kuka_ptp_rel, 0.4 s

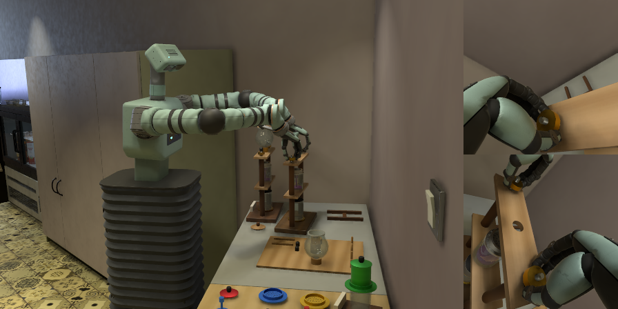R joints 89 45 -74 87 94 -65 47, 578 -49 305, 0 0 -100, 81 59 0, 23, tips 11 21 104, 18 57 105, 3 57 105. L joints 92 43 -78 84 89 -98 115, 604 118 303, -1 0 -100, -93 -36 1, 22, tips 14 -21 104, 18 -56 105, 3 -54 104. Torso joints 298. Base. Camera 735 -1928 697, -20 96 -20, 98 20 -3

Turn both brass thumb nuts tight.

R: PTP_REL {A1 8.68, A2 -6.02, A3 -9.73, A4 0.76, A5 -3.60, A6 -21.00, A7 54.76}
R: GRIP(7.1)
R: SET_thumb({thumb_x 0.7, thumb_y 1.6, thumb_z -0.5})
R: SET_index({index_x 0.2, index_y -1.4, index_z -0.3})
R: SET_middle({middle_x -0.2, middle_y -1.3, middle_z -0.2})
L: PTP_REL {A1 -8.42, A2 6.15, A3 9.90, A4 1.28, A5 0.64, A6 22.94, A7 -52.46}
L: GRIP(6.6)
SET_base({forward 0.3, left 0.2, turn_left 0.00})
